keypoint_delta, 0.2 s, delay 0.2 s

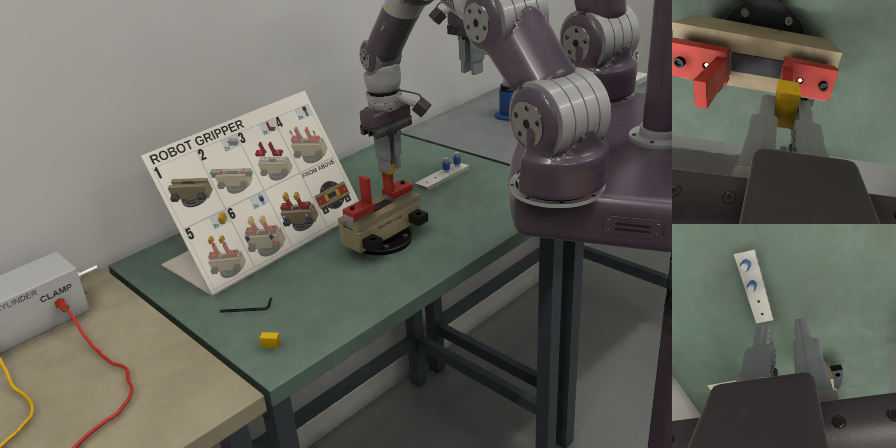R 245 490 1569, 0 100 1, 64 1 -77, 19. L 39 597 1340, -1 100 0, 77 1 64, 16. Base. Camera 764, -6 47 88, 99 12 0

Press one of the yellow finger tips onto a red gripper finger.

R500500500500500500500500500 L500513500488501489512501510 B500500500
